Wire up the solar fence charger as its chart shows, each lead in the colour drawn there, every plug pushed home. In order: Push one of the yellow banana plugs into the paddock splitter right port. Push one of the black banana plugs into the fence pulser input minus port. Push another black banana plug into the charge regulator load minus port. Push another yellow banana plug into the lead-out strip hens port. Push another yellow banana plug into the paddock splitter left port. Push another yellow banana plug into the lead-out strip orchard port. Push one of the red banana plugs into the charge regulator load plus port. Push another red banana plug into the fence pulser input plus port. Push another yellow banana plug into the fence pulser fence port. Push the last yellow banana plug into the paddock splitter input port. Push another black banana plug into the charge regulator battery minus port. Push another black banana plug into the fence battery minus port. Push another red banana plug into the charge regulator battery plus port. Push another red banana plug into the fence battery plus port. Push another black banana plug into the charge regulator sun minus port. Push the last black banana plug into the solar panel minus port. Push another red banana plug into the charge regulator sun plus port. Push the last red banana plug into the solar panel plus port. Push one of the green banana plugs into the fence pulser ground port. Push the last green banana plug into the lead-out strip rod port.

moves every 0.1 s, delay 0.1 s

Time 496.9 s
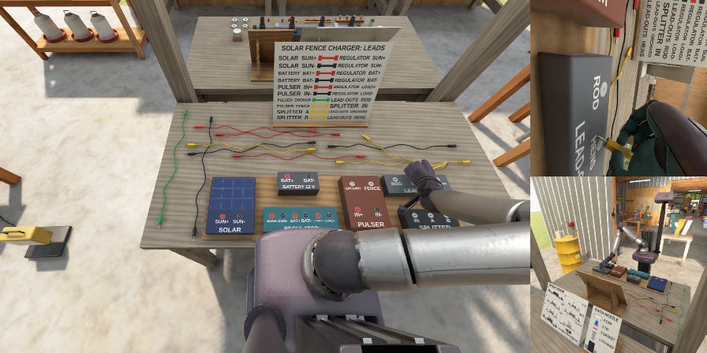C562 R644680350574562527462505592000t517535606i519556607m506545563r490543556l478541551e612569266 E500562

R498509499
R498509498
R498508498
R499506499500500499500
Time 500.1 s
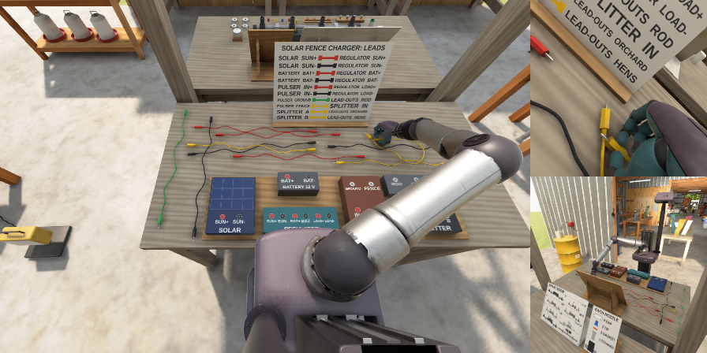C562 R625698404500600500483500599001t518534607i519555607m506545563r490543556l478541551e608592312 E500562

Rt502516491i503485489
Rt501504498i501496498
Rt500498500i500501500
Rt500496501i500504500
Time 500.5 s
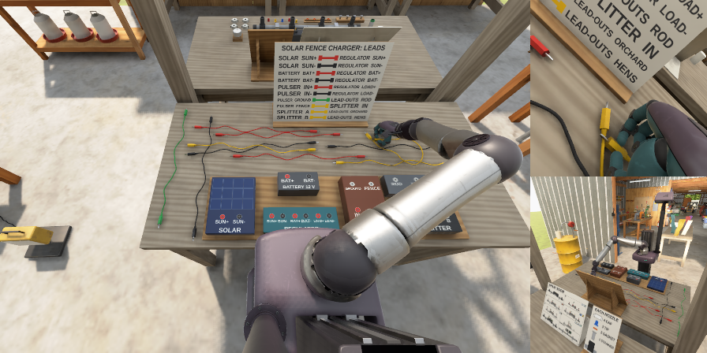C562 R625698404500600500483500599003t518533607i519556607m506545563r490543556l478541551e608592312 E500562

Rt500494500i499508500m500500501r500500501l500500501
Rt499491501i498511500m500499505r500498504l500499504
Rt499496499i498508501m500498507r500499503l501497504
Rt499500499i499503501m500499507r500498506l501499504
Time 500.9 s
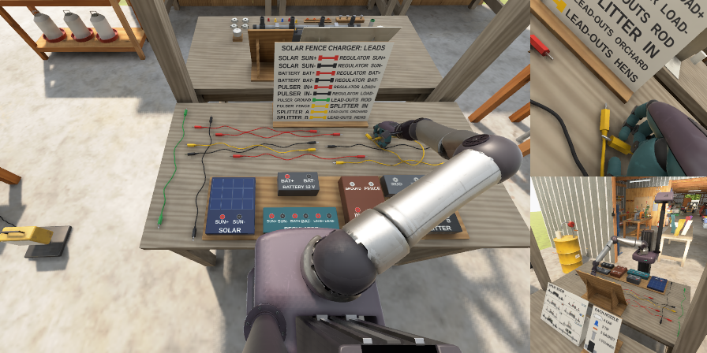C562 R625698404500600500483500599016t517524608i517567607m506543568r490541559l478540554e608592312 E500562

Rm500500506r500500504l500500503
Rr500500504l500500503
Rr500500502
Rm500500501r500500502l501500502
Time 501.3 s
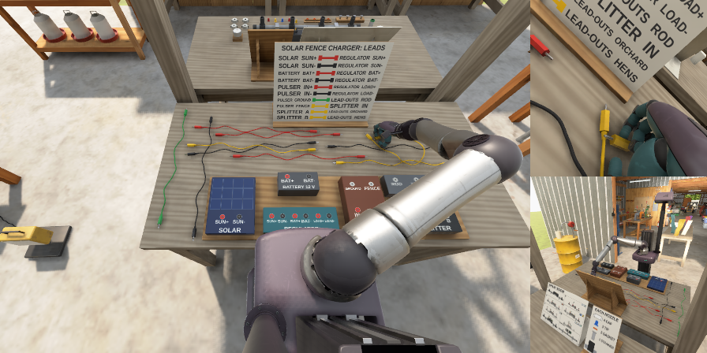C562 R625698404500600500483500599014t517526607i517567608m506543573r490541564l478539558e608592312 E500562

Rr500500502
Rl501500501
Rr500499501
Rt500501500
R499494500
R500487500
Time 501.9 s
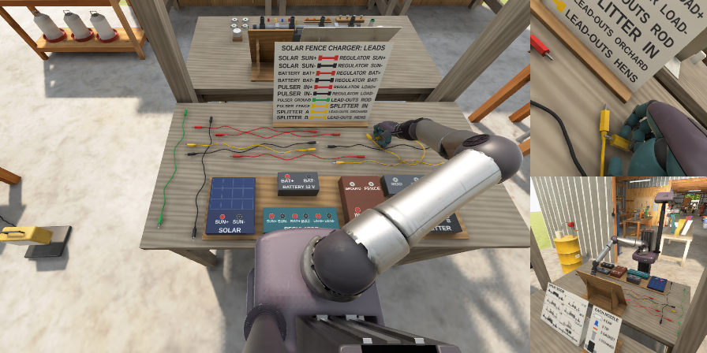C562 R625698404500600500483500599013t517527607i517567608m506543574r490540566l479539559e608592312 E500562

R502480500
R505476500
R511474501
R518473502
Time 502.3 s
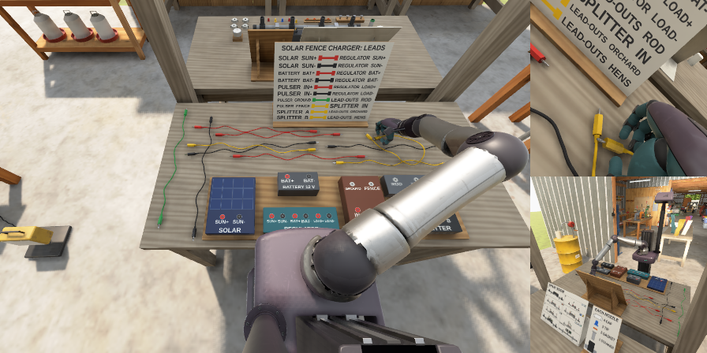C562 R626692405500600500483500599013t517527607i517567608m506543574r490540566l479539559e607588311 E500562

R519477502
R517481502
R510488501
R505494500
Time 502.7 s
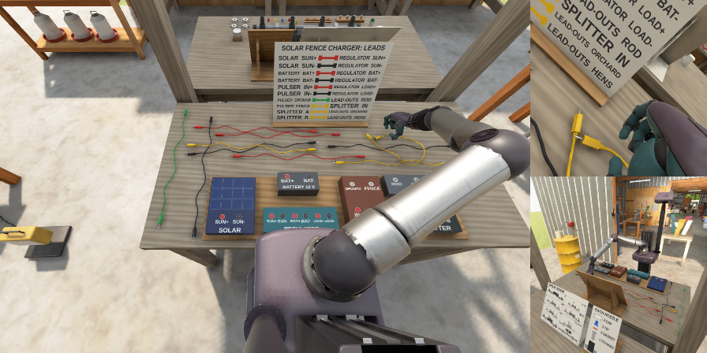C562 R632685405500600500483500599013t517527607i517567608m506543574r490540566l479539559e607587311 E500562

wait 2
R499499499
hold
R498500499
R494502500500498500500
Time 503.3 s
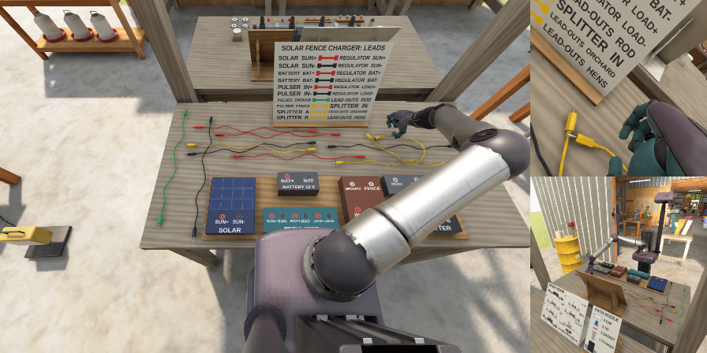C562 R633684406500600500483500599013t517527607i517567608m506543574r490540566l479539559e607587311 E500562

R489508501500495500500
R482517501500490500500
R480525502500486500500
R482531501500488500500
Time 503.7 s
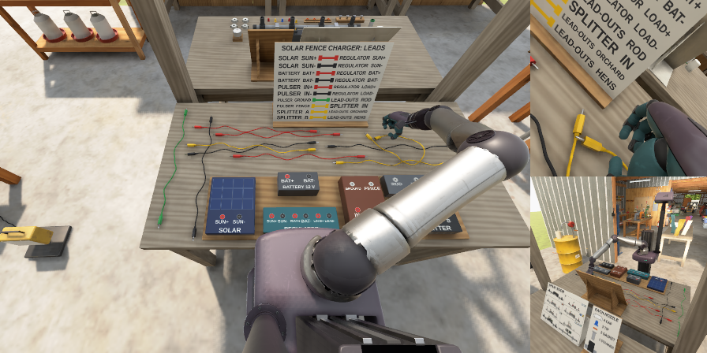C562 R629689406500600500474500597013t517527607i517567608m506543574r490540566l479539559e608591312 E500562

R489530500500492500500
R494524499
R498515499
hold
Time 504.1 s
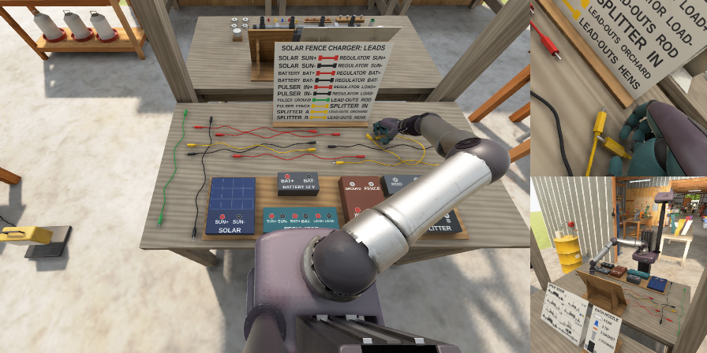C562 R626698406500600500467500595013t517527607i517567608m506543574r490540566l479539559e608598314 E500562

R499502499
R499500499
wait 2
R499498499
R499496499
R499493498
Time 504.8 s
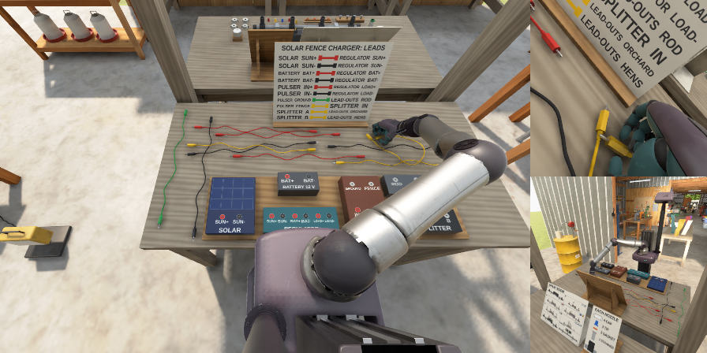C562 R626698407500600500467500595013t517527607i517567608m506543574r490540566l479539559e608598314 E500562

R499491497
R499494497
R499498498
R499501499
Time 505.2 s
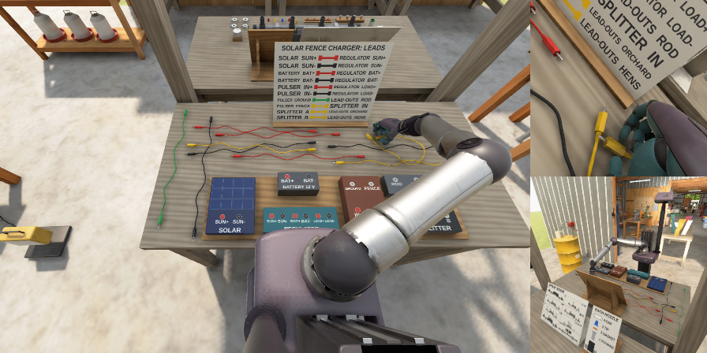C562 R626696406500600500467500595013t517527607i517567608m506543574r490540566l479539559e608597313 E500562

hold
hold
hold
Rt501505500i501495500
hold
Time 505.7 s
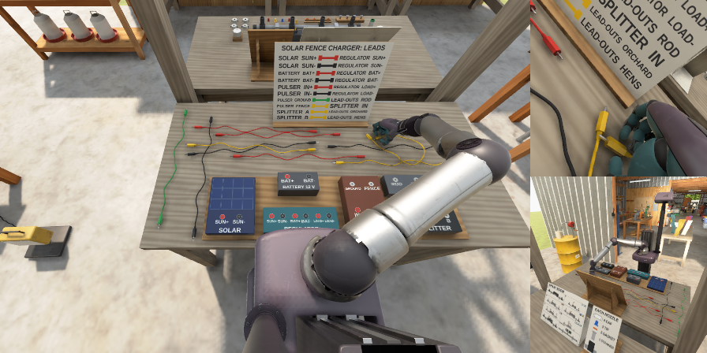C562 R626697406500600500467500595011t517528607i518566608m506543574r490540566l479539559e608597313 E500562

Ri500495500
Ri500495500
Rt500501500i501495500
Rt500502500i501495500
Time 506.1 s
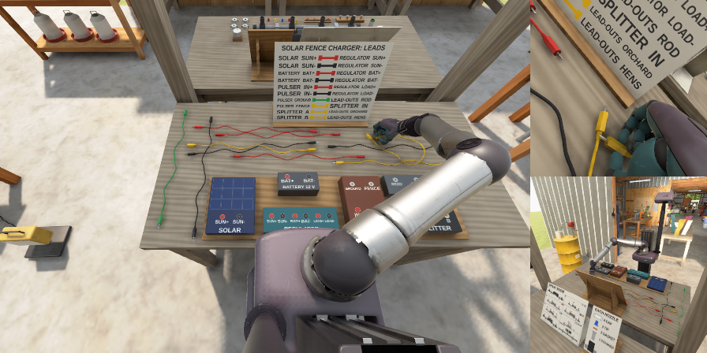C562 R626697406500600500467500595004t518533607i518559608m506543574r490540566l479539559e608597313 E500562

Rt500503500i501495500
Rt500500499i500499499
Rt501508495i502491494m500500499r500500499l500500499
Rt502518489i503483488m500500497r500500497l500500497
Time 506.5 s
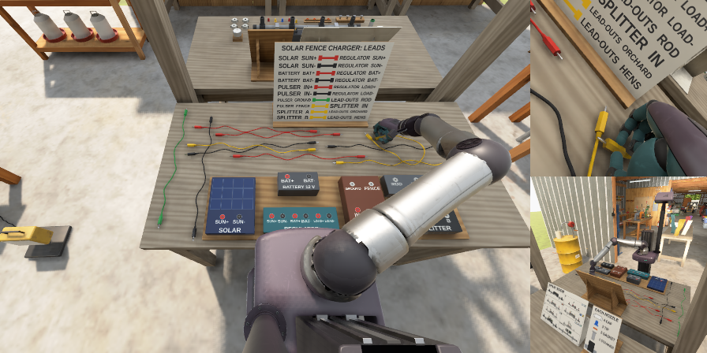C562 R626697406500600500467500595002t518534606i519557608m506543574r490540566l479539559e608597313 E500562

R499498499t503524484i504478483
R499493499t503523485m500500497r500500497l501501497
R499486499t503524484i505476481m500500497r500500497
R499477499m500500497l501501498
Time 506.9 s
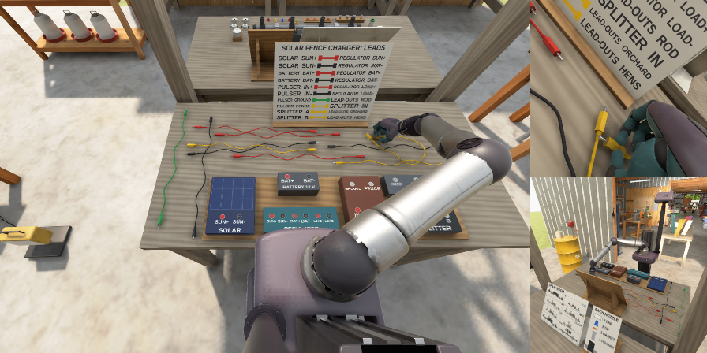C562 R626695406500600500467500595000t518535606i519557609m506543570r490540562l479540555e608596313 E500562

R499470499m500500497r500500497l500500498
R499470499
R499475499m500500497r500501497l500500498
R499485499
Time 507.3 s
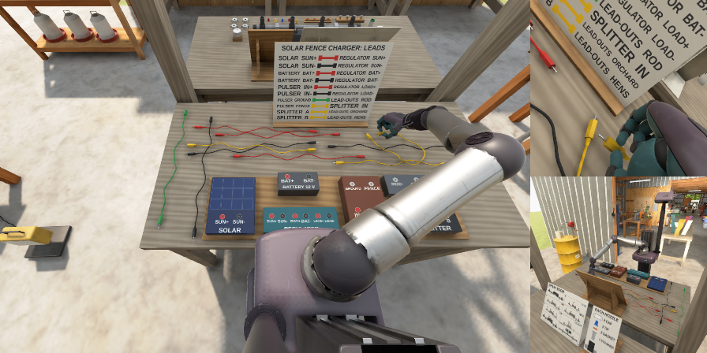C562 R626686406500600500467500595000t518534607i518557609m507543566r490540559l479540553e608589312 E500562

R499492499
Rt503525482m500501498r500501499l500501499
hold
hold
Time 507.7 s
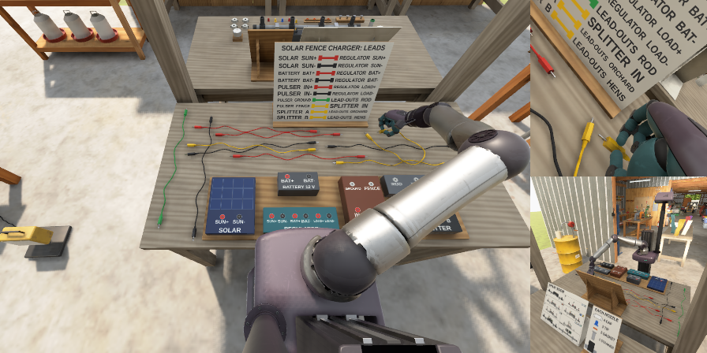C562 R626684406500600500467500595001t519534607i518557609m507544563r490541557l478541552e607588311 E500562

R502496491501500498500t502525482m500501499r499501499l500501499
R506492481501500495500
R513485463503501489500
R518479447505502482500
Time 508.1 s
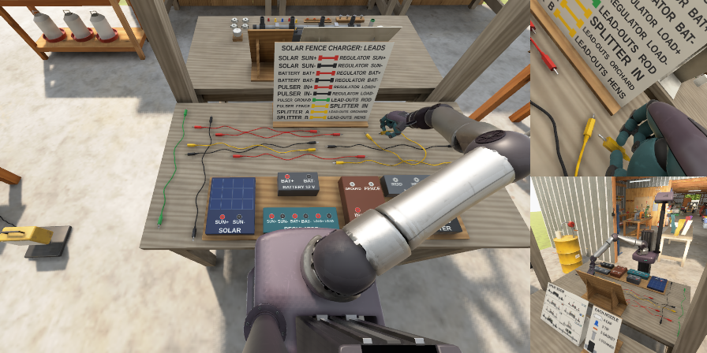C562 R628683401505600501468501595002t518535607i518557609m506545563r490542556l478542551e608583306 E500562

R520476436508504472500
R520475432509504465500
R519476432509504460500
R520477432508504459500
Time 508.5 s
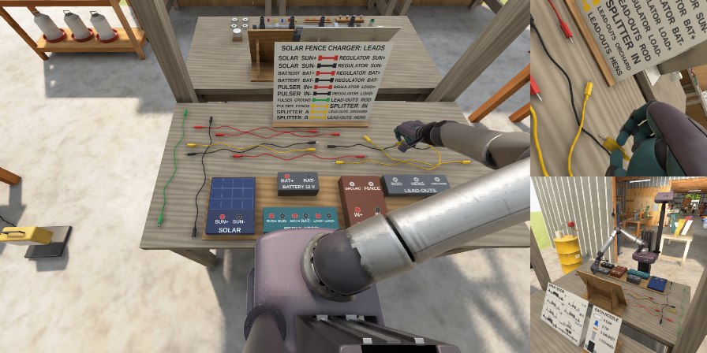C562 R637674380541591509473502596002t518535607i518557609m506545563r489542556l478542551e606564289 E500562

R521477431507504462500
R523479431506503468500e490478462
R521489439505502477500e500493463
R518502450503502485500e508505468
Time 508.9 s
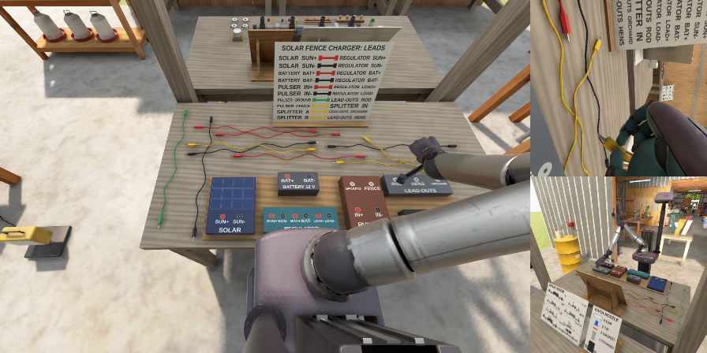C562 R646667357573567513478505597002t518535607i518557609m506545563r489542556l478542551e602555276 E500562

R511512469501501492500
R506516485
R502513496
hold
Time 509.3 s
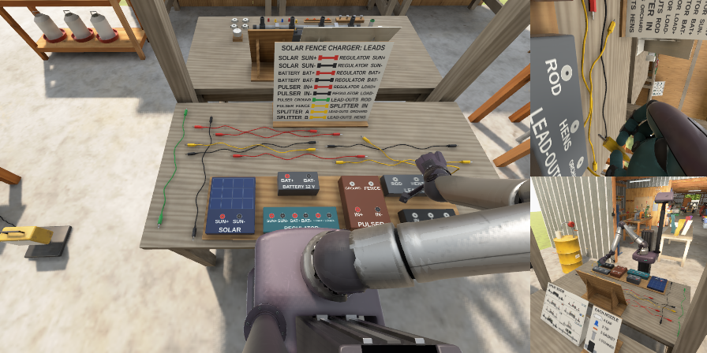C562 R649671349578562513479506598002t519535607i518557609m506545563r489542556l478542551e605559272 E500562

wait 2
R499499499
hold
R503503501
R509510504498498499500
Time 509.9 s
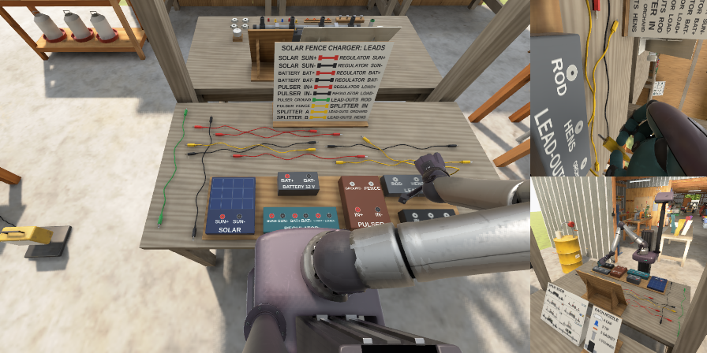C562 R649672349578562513479506598002t519535607i518557609m506545563r489542556l478542551e606560272 E500562

R510515505
R504517504
R496514501
R493511500
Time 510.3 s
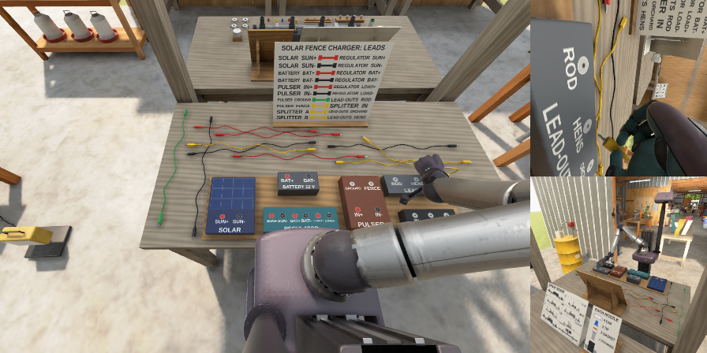C562 R651677351578561513477508597002t519535607i518557609m506545563r489542556l478542551e609564274 E500562

R493507498
R494505497
R494502496
R494501496
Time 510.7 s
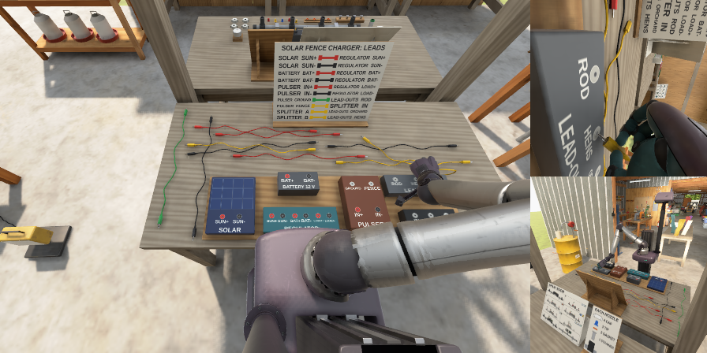C562 R649679350578561513477508597002t519535607i518557609m506545563r489542556l478542551e610566275 E500562

R495500495
R495500495
R494501495
R493500497
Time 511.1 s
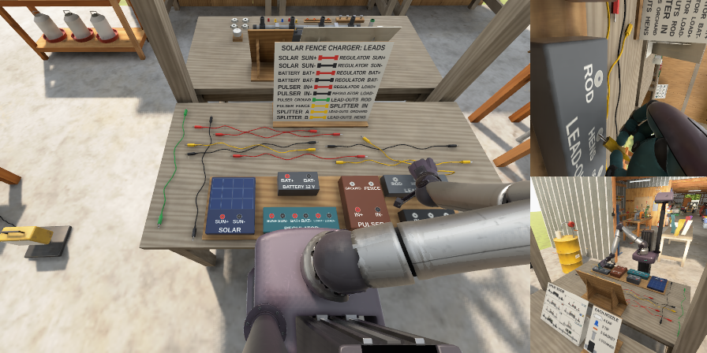C562 R648679349578561513477508597002t518535607i518557609m506545563r489542556l478542551e609565275 E500562

R491499498e499499499
R490499499e499498500
R490499500e499498501
R490500500
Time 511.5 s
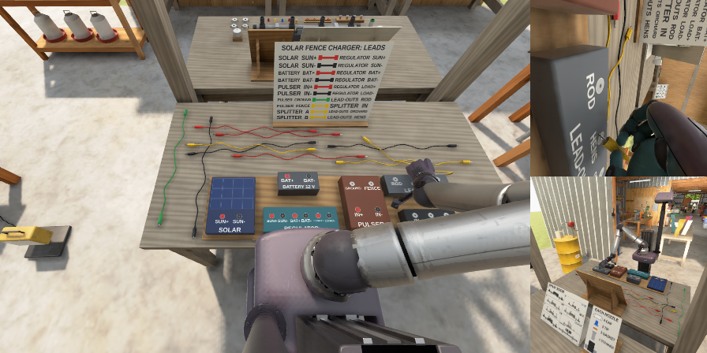C562 R645679349578561513477508597002t518535607i518557609m506545563r489542556l478542551e609565275 E500562

R492500500
hold
hold
hold
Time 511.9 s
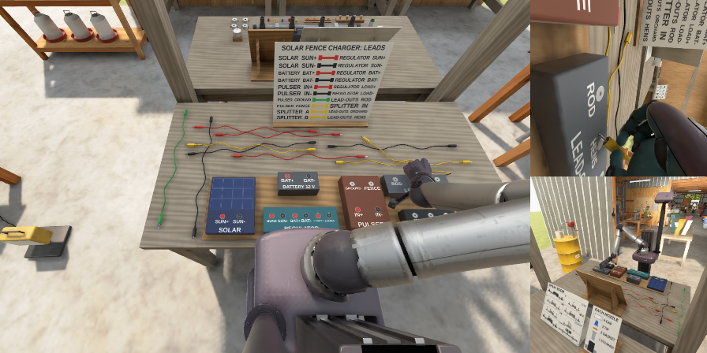C562 R643679349578561513477508597002t518535607i518557609m506545563r489542556l478542551e609564275 E500562

R498500500t501524482i506476479r500501500
R497501499
R498502499
R500503500
R501504500
